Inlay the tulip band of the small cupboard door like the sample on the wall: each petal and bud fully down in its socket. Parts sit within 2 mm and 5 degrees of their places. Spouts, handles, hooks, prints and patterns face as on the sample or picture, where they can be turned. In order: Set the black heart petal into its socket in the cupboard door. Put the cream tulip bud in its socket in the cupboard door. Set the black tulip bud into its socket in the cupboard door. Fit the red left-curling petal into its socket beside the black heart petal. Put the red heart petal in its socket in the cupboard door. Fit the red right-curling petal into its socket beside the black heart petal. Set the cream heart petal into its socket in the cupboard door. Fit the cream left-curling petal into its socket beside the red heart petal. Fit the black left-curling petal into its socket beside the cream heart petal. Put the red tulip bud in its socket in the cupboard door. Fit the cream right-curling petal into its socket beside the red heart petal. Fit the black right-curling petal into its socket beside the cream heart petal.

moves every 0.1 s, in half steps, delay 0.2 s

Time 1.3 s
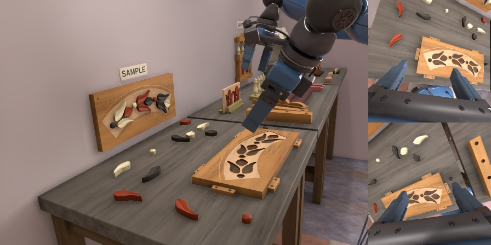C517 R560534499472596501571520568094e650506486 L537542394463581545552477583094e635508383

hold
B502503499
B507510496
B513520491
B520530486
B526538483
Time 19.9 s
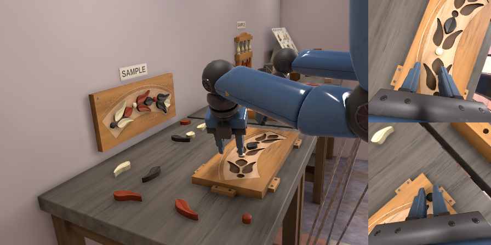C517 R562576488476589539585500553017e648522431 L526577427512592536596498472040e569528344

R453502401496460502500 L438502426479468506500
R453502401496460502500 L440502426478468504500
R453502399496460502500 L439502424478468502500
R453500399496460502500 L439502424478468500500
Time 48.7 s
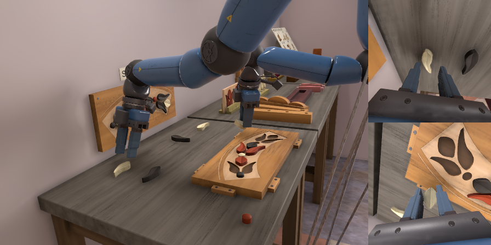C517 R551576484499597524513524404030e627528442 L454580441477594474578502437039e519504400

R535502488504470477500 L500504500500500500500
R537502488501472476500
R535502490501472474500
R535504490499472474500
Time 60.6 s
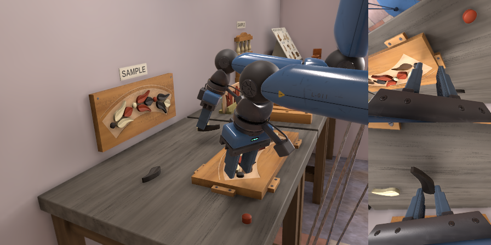C517 R516576486462592512476502403024e613529447 L527577398484592535412502453032e595516321

R560502477500460498500 L494502444502462504500
R560500477498460498500 L492506445502462504500
R558500478498462500500 L492510449501464506500
R558502478498462500500 L495516452501468506500
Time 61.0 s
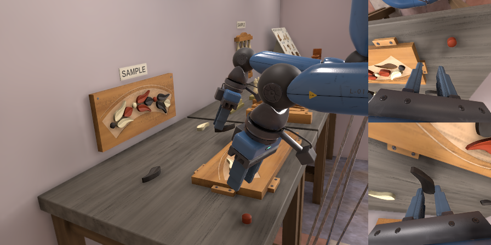C517 R529576481461592500505502400024e623529442 L526577386473591530429502429032e606510321

R560502477498462500500 L496524462500476504500
R560500477498462502500 L497526474498482502500
R556502478498462502500 L499516488
R552504478498464502500 L500506496
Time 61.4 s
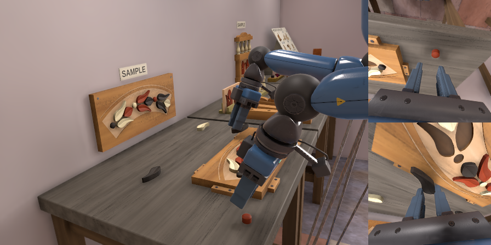C517 R542577476462592487534501406024e630528436 L525581377464590524446501416032e612507323

R546504481496470502500
R539504486496476502500
R529508489498482502500
R519508492498486502500
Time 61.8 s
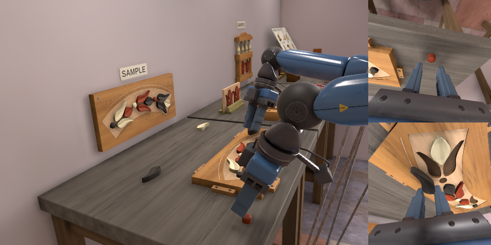C517 R553577472464590476556500417024e633527431 L525583376463590522448500415032e612507323

R512504497
R504502500
hold
hold
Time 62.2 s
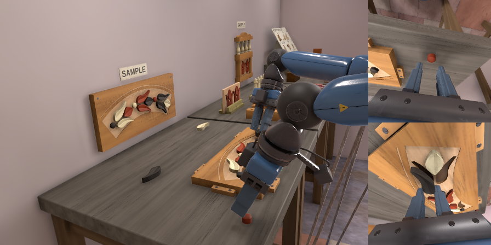C517 R557578471465590472563500422024e633526430 L525583376463590522448500415032e612507323

R498508500 L500510498502500502500
R498516500 L500520498502498502500
R500516500 L502520500
R500512500 L500514500
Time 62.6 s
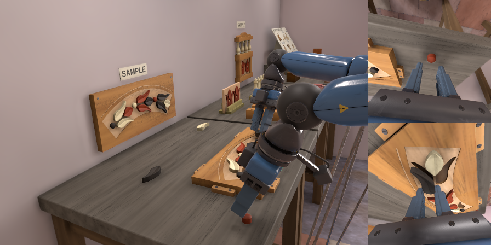C517 R557580471465590472563500422024e633526430 L525584375462590523448500414032e612507324

R500514500 L500508498
R500516500
R500518500
R498518498 L500500502
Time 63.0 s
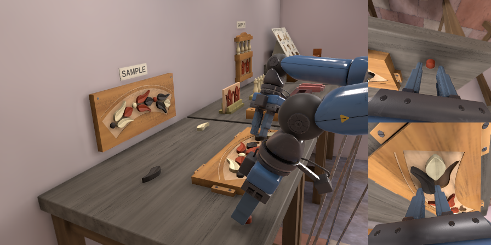C517 R557583471465590472563500422024e633526430 L525587375462590523449500414032e612507324

R498512498
R500506500
hold
hold
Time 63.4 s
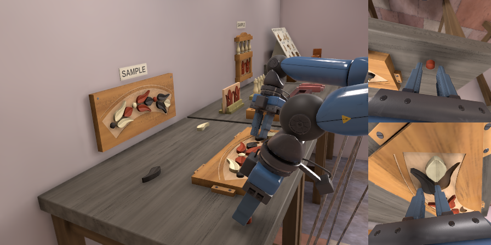C517 R557583471465590472563500422024e633526430 L525587375462590523449500414032e612507323

hold
hold
hold
R500504500500500500515 L500500500500500500468
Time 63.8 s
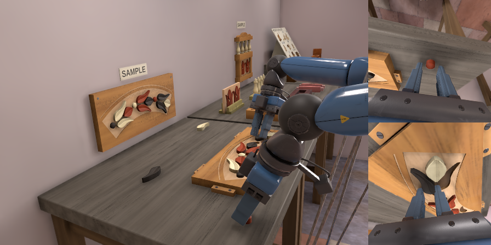C517 R557583471465590472563500422024e632526430 L525587375462590523449500414032e612507323

hold
hold
hold
hold
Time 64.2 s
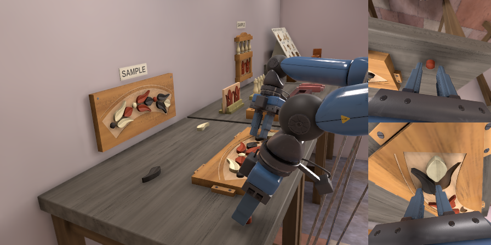C517 R557584471465590472563500422039e633526430 L525587375462590523449500414021e612507323

hold
hold
hold
R500482500 L498484500
R496466502500498500500 L500468504500502500500
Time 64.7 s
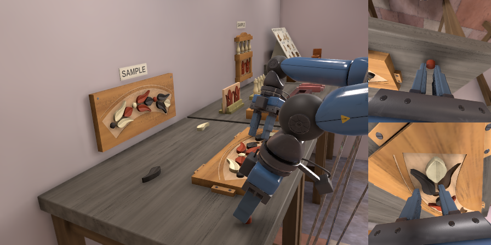C517 R557584471465590472563500422039e633526430 L525587375462590523449500414017e612507323

R478466522502492500500 L508460521502510498500
R459476545504486500500 L515458543506518495500
R439486565504480498500 L519470566507528493500
R428494576504476498500 L525484582507534491500
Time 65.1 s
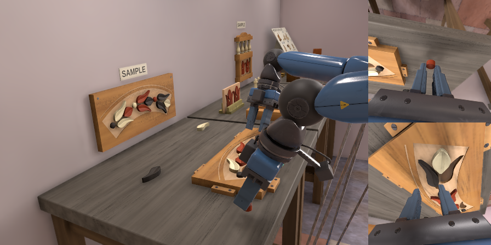C517 R552577475467590472567501426039e628528435 L527579380465590527443503418017e609506318

R422498581502474498500 L528492589505538491500
R424500581500474498500 L530498591503538494500
R426498581500474500500 L532500591501538494500
R428498580500474500500 L534500593502540496500
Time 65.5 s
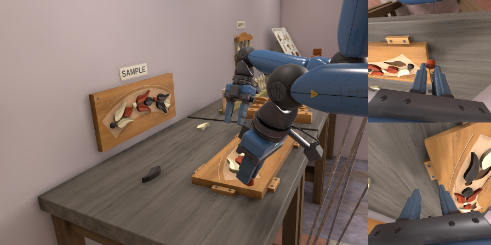C517 R536577492474591467580501440039e607528455 L532577399479590538423509437017e591513312

R430500576498474500500 L534498593502540498500
R433502572498476500500 L532500593500538500500
R444510560498480500500 L532500593500538500500
R457518547498486502500 L532500593500540502500
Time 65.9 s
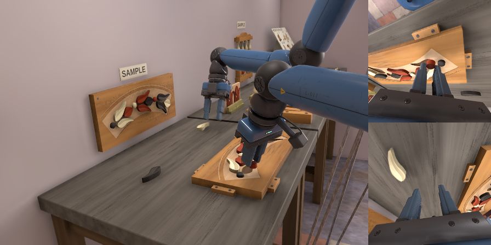C517 R520577509481590461590500457039e587518476 L539577419492590542408510462017e575522320

R473524531500490502500 L530498593500540504500
R486524518500494500500 L532498593500538504500
R495514507 L532498593501538506500
L530500591503536506500
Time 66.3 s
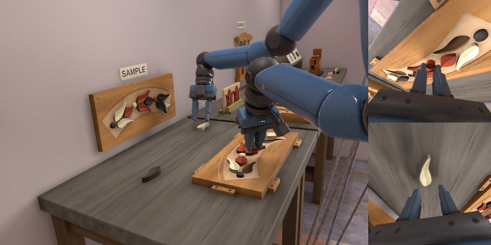C517 R513582517485590458594500465039e577508486 L546577440503590543401508490017e565527337

L527500582503534506500
L524500572503530506500
L520502558502524504500
L515506547500520504500
